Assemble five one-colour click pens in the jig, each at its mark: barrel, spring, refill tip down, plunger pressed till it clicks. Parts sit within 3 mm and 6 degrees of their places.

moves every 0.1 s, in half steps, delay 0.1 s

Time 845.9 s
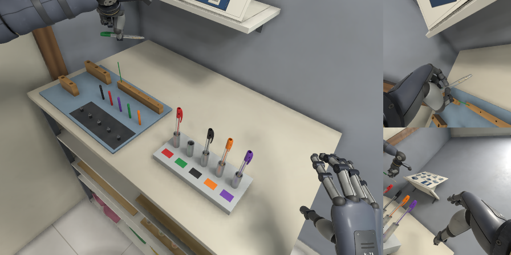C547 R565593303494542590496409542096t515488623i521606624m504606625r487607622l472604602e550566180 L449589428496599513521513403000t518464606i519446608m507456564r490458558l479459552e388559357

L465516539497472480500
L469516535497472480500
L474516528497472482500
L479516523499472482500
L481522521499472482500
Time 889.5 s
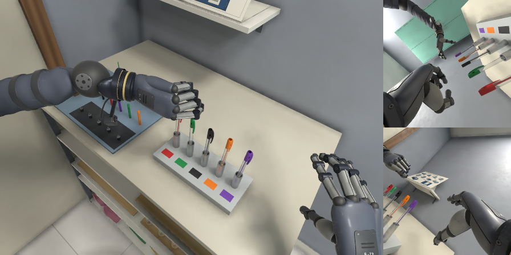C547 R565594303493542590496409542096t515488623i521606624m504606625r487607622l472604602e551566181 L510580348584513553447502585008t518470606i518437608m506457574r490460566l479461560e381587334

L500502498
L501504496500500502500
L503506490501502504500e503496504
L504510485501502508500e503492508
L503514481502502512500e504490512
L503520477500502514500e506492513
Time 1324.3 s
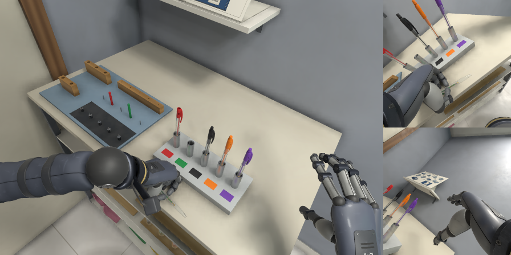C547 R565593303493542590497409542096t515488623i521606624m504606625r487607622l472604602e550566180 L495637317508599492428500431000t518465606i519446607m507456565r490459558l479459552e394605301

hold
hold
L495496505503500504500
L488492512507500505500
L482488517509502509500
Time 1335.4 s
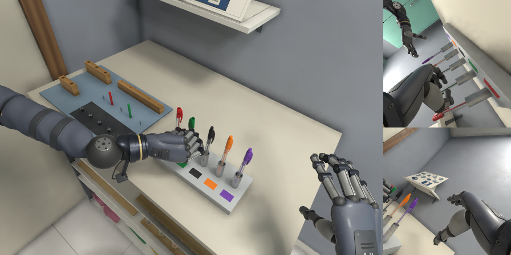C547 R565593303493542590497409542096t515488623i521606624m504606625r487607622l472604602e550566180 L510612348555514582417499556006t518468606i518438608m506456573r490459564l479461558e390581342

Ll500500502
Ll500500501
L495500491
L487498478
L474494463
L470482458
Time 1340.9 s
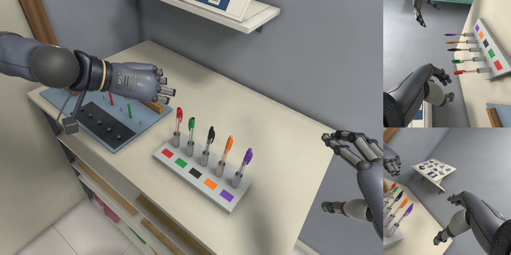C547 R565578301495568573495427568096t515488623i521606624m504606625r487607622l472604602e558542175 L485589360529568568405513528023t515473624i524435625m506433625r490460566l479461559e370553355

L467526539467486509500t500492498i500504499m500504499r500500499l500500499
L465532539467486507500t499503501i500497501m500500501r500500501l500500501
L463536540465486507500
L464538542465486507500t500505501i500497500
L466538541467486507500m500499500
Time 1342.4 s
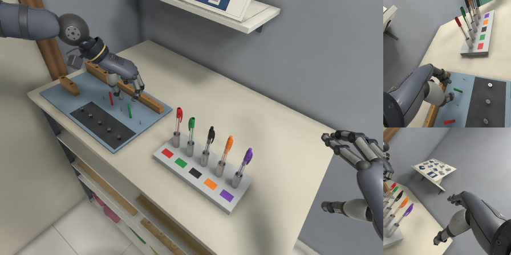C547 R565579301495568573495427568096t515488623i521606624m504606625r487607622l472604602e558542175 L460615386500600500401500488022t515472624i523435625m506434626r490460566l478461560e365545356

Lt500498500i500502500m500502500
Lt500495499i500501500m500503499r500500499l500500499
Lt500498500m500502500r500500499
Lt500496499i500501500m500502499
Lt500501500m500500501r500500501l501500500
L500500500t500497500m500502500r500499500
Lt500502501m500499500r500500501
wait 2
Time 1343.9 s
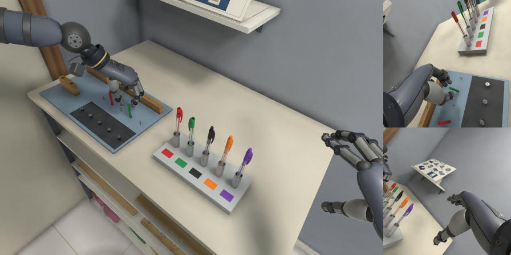C547 R565579301495568573495427568096t515488623i521606624m504606625r487607622l472604602e558542175 L460620385500600500401500487018t515469624i523437625m506436625r490460566l479461559e366548355

L500512500
hold
hold
Lt500495500i500503500m500504500
Li500504500
Lt500495500i500504500m500505500
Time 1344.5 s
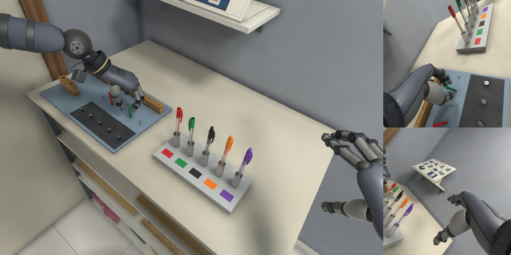C547 R565579301495568573495427568096t515488623i521606624m504606625r487607622l472604602e558542175 L460623385500600500401500487016t515468625i523437625m506437625r490460566l479461559e367549355

Lt500495500i500504500m500505500
Lt500495500i500504500m500505500
Lt500495500i500504500m500505500
Lt500495500i500504500m500505500
Lt500499500m500504500
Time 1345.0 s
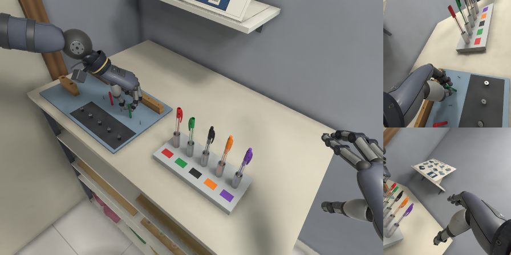C547 R565579301495568573495427568096t515488623i521606624m504606625r487607622l472604602e558542175 L460623385500600500401500487001t515461625i524444625m506445625r490460566l479461559e367549355

Lt500498499i500500499m500499500r500500499
Ll500500499
Li500499500r500500498
Li500501500m500500499
hold
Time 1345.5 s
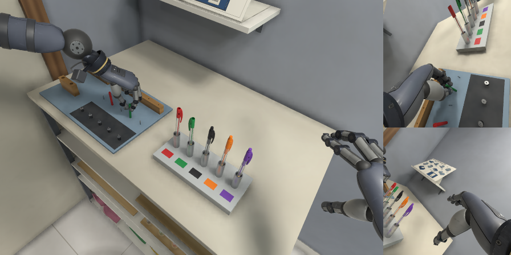C547 R565579301495568573495427568096t515488623i521606624m504606625r487607622l472604602e558542175 L460623385500600500401500487000t515459624i524444625m506446625r490460565l479461559e367549355

hold
L500488500
L502472498e494482503
L511452490
L525438480
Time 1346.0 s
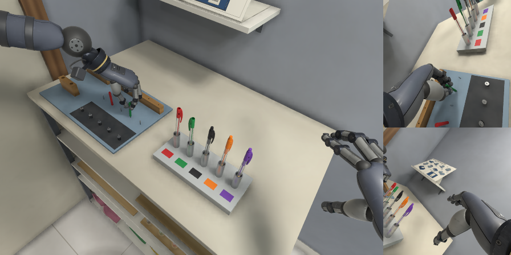C547 R565579301495568573495427568096t515488623i521606624m504606625r487607622l472604602e558542175 L460619384500600500401500487000t515459624i524444625m506446625r490460565l479461558e366546356

L544432467502500498500
L558430457
L565432450
L567432450
L565432450
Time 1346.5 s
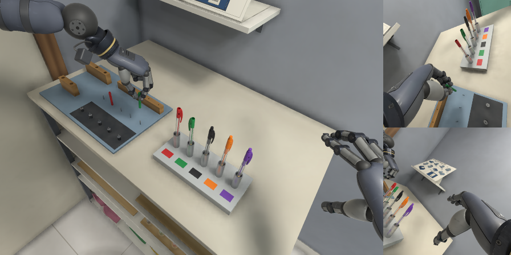C547 R565579301495568573495427568096t515488623i521606624m504606625r487607622l472604602e558542175 L472603375501600501401501487000t515459624i524444625m506446625r490460565l479461558e370544358

L565430450502500498500e551482519
L565432450
L565436448
L569446445
L573462445500500498500
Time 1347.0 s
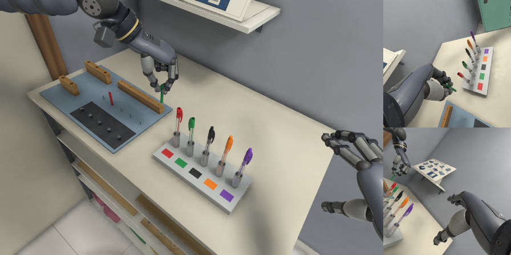C547 R565579301495568573495427568096t515488623i521606624m504606625r487607622l472604602e558542175 L490585362502600502401502487000t515459624i524444625m506446625r490460565l479461558e385540363

L571482447502500498500
L566494452
L549502462e556502498
L531506475e530496500
L513504490e512498500
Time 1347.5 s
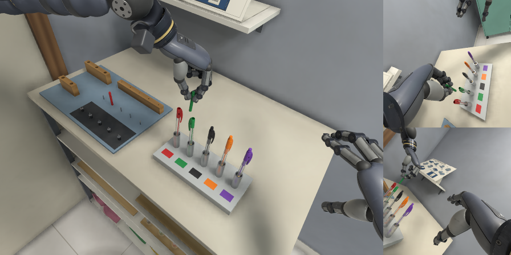C547 R565579301495568573495427568096t515488623i521606624m504606625r487607622l472604602e558542175 L507580348502600502401503487000t515459624i524444625m506446625r490460565l479461558e404540364

Le504502499
L498500500
hold
L498502498500502498500
L490508499498502488500
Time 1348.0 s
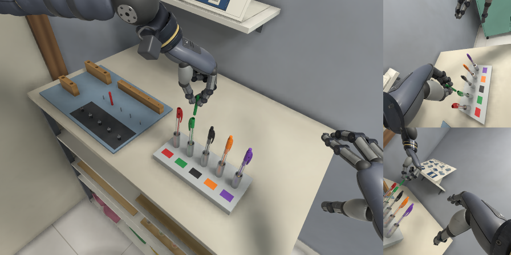C547 R565579301495568573495427568096t515488623i521606624m504606625r487607622l472604602e558542175 L509581347503600502401503487000t515459624i524444625m506446625r490460565l479461558e406540363

L482514501495500479500
L484518500496500484500
L494518499
L502522500
L506522501500500500500
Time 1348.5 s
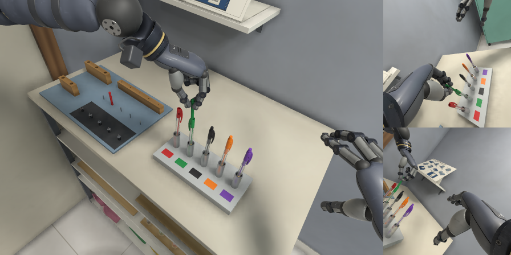C547 R565578301495568573495427568096t515488623i521606624m504606625r487607622l472604602e558542175 L506584347513599500402513488000t515459624i524444625m506446625r490460565l479461558e398544363

L504514501
hold
hold
hold
hold
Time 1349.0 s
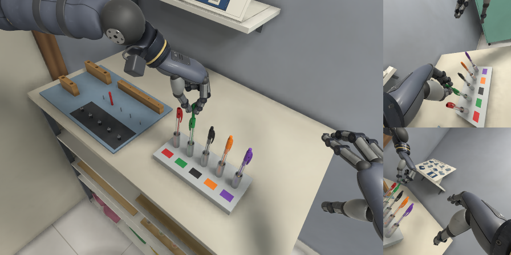C547 R565579301495568573495427568096t515488623i521606624m504606625r487607622l472604602e558542175 L507587347513599500402513488000t515459624i524444625m506446625r490460565l479461558e398546362

L500504500
L500508500
L500512500
L500514500
L500516502496500503500
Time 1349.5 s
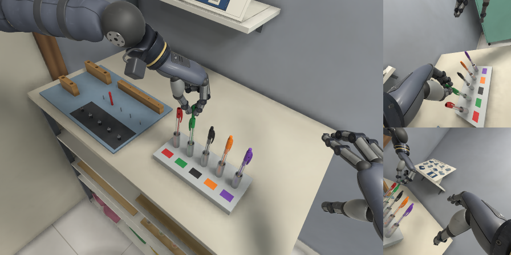C547 R565579301495568573495427568096t515488623i521606624m504606625r487607622l472604602e558542175 L507589347513599500402513488000t515459624i524444625m506446625r490460565l479461558e398547362

L502516502495500505500
L502512502497500505500t500502500i499499500m500498501
L500506500498500502500t500507500i500495500m500494501r500500501l500500501
Lt500510500i500493500m500491501
Lr500500501
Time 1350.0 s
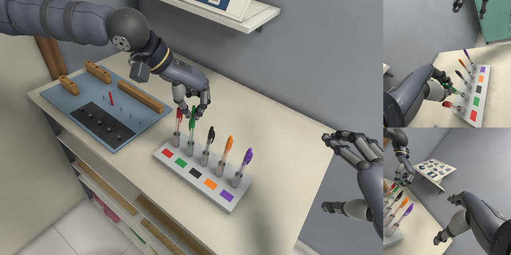C547 R565579301495568573495427568096t515488623i521606624m504606625r487607622l472604602e558542175 L508592347511599497401510488003t515461624i524443625m506444625r490460565l479461558e400548362

Lt500505500
hold
hold
hold
hold
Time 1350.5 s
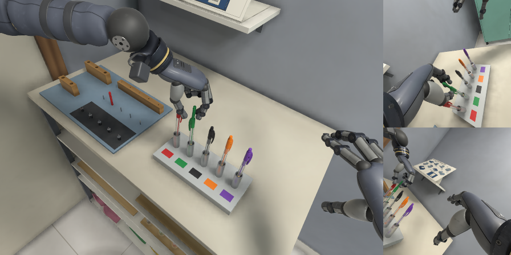C547 R565579301495568573495427568096t515488623i521606624m504606625r487607622l472604602e558542175 L507592347511599497401510488017t515469624i524437625m506437626r490460566l479461559e399548362

L500486500
L502474500
L502480502
hold
hold
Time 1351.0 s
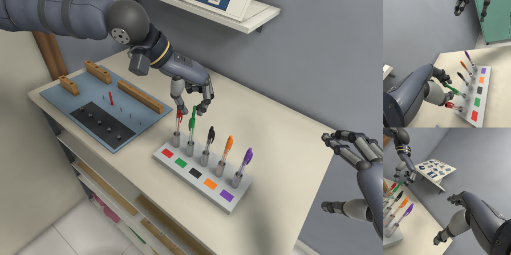C547 R565579301495568573495427568096t515488623i521606624m504606625r487607622l472604602e558542175 L508589347511599497401510488017t515470624i524437625m506437626r490460566l479461559e400546362

Lt500496500i500504500m500505499
Lt500495500i500505500m500506499
Lt500495500i500505500m500505500
Lt500496500i500505500m500504500
Lt500496500i500505500m500504500
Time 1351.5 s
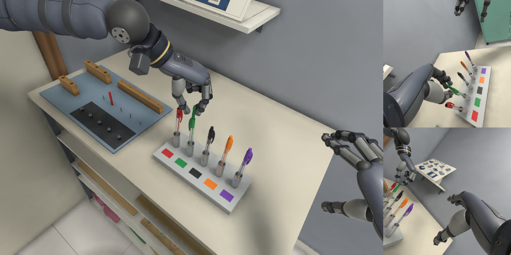C547 R565579301495568573495427568096t515488623i521606624m504606625r487607622l472604602e558542175 L508589348511599497401510488007t515465624i524442625m506443625r490460566l479461559e400546362

Lt500496500i500505500m500505500
Lt500496500i500505500m500505500
hold
Lt500499499i499501499m500499499
L500498500r500500499l500500499
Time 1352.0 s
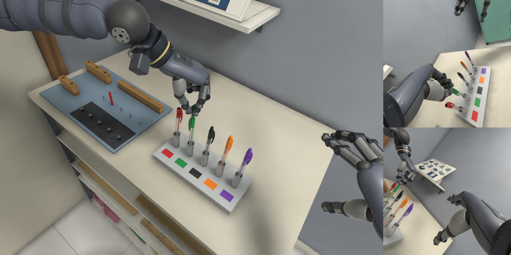C547 R565579301495568573495427568096t515488623i521606624m504606625r487607622l472604602e558542175 L508589348511599497401510488000t516461625i525448626m506449625r490460566l479461559e400546362

L500494500
L500492500m500500501
L500494498
Lm500501500
L500498500
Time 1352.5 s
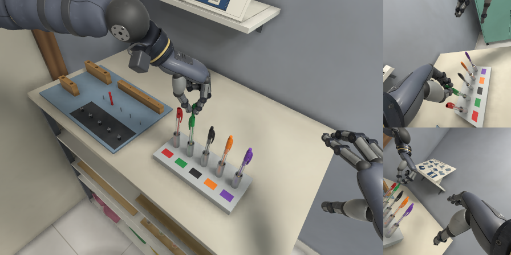C547 R565579301495568573495427568096t515488623i521606624m504606625r487607622l472604602e558542175 L508588347511599497401510488000t515461624i524447625m506447625r490460565l478461558e400546362

hold
hold
hold
L498494500
L498488500
L500482500
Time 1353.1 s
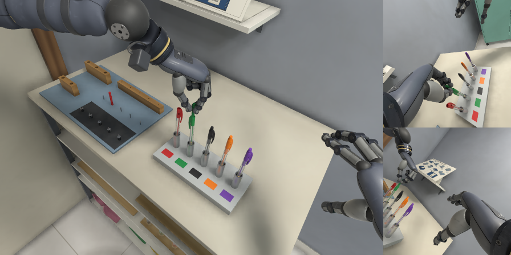C547 R565579301495568573495427568096t515488623i521606624m504606625r487607622l472604602e558542175 L508587348511599497401510488000t515461624i524447625m506447625r490460565l478461558e400546363

L500478500
L500478498
L500480500
L500488500
L500494500
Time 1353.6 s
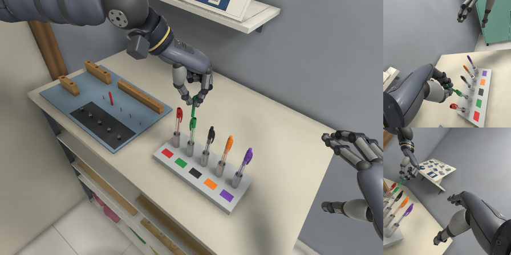C547 R565579301495568573495427568096t515488623i521606624m504606625r487607622l472604602e558542175 L508581348511599497401510488000t515461624i524447625m506447625r490460565l478461558e400543363

hold
hold
hold
L503506495510500499500
L509512493518500499500e512498500
L507512493514500500500
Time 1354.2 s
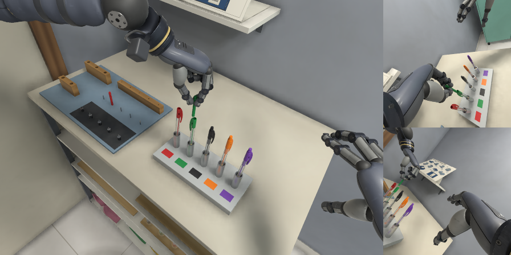C547 R565579301495568573495427568096t515488623i521606624m504606625r487607622l472604602e558542175 L509582347511599504401511488000t515461624i524447625m506447625r490460565l478461558e402543363

L504508497506500499500
L500510500
L498510500
L496512501
L496514503
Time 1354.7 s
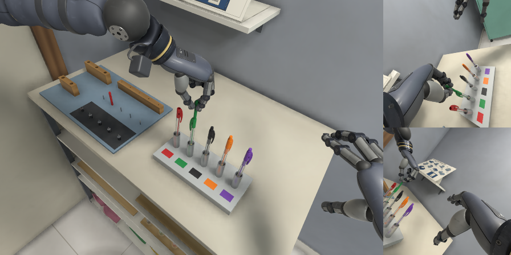C547 R565579301495568573495427568096t515488623i521606624m504606625r487607622l472604602e558542175 L509585347511599506401512489000t515461624i524447625m506447625r490460565l478461558e402544363

L498514502
L498512502
L498508502
hold
hold
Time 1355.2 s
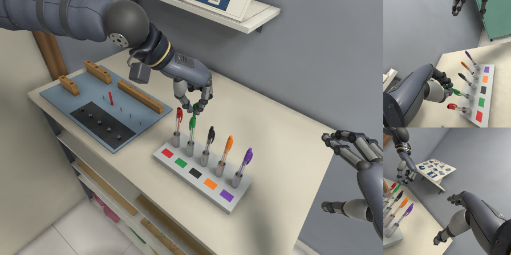C547 R565579301495568573495427568096t515488623i521606624m504606625r487607622l472604602e558542175 L509588347511599506401512489000t515461624i524447625m506447625r490460565l478461558e401545363

hold
L500500500
L500502500
L500504500
L500506500
L500506500
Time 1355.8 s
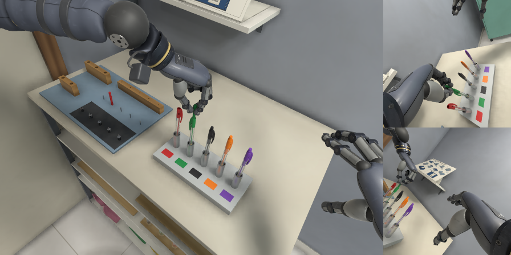C547 R565579301495568573495427568096t515488623i521606624m504606625r487607622l472604602e558542175 L509588347511599506401512489000t515461624i524447625m506447625r490460565l478461558e401546362

L500506500
L500506500
L500506500
hold
hold
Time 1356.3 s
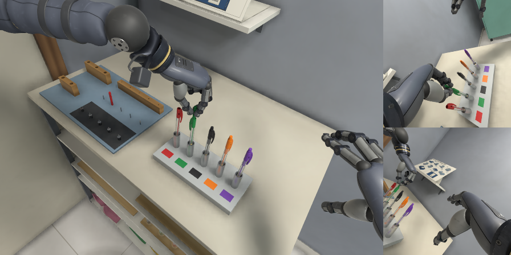C547 R565579301495568573495427568096t515488623i521606624m504606625r487607622l472604602e558542175 L509590347512599506401512489000t515461624i524447625m506447625r490460565l478461558e401546362

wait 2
L500496500
hold
L500494500
L498496498501500496500
L498498498501500492500
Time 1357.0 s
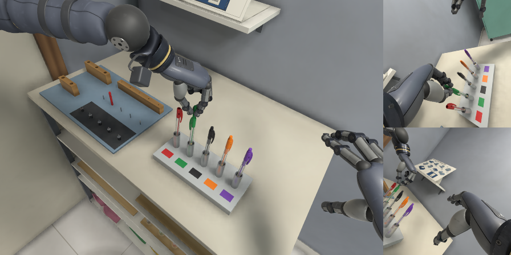C547 R565579301495568573495427568096t515488623i521606624m504606625r487607622l472604602e558542175 L509589347511599506401512489000t515461624i524447625m506447625r490460565l478461558e401546362

hold
L498500500499500496500
hold
L500500500
hold
